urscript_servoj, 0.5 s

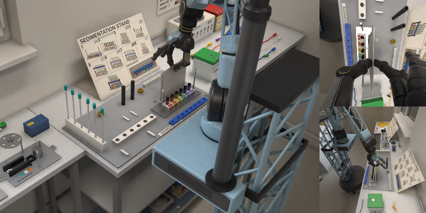R joints 58 27 22 121 -1 31 -36, 518 -314 979, 13 11 -99, 99 -3 13, 0, tips 0 -12 175, 30 97 176, 0 8 177, -30 97 176. Torso joints 543. Camera -419 969 1952, 49 -63 -60, -76 -65 6
servoj([1.0103, 0.4797, 0.3874, 2.1111, -0.0140, 0.5498, -0.6326])
rq_move(255)
set_thumb([0.000, -0.012, 0.175])
set_index([0.030, 0.097, 0.176])
set_middle([0.000, 0.008, 0.177])
set_ring([-0.030, 0.097, 0.176])
set_torso([0.543])

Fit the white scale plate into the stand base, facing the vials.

servoj([1.0365, 0.5052, 0.3969, 2.1125, -0.0048, 0.5277, -0.6634])
set_thumb([0.000, 0.000, 0.169])
set_index([0.030, 0.096, 0.176])
set_middle([0.000, -0.013, 0.167])
set_ring([-0.030, 0.096, 0.176])
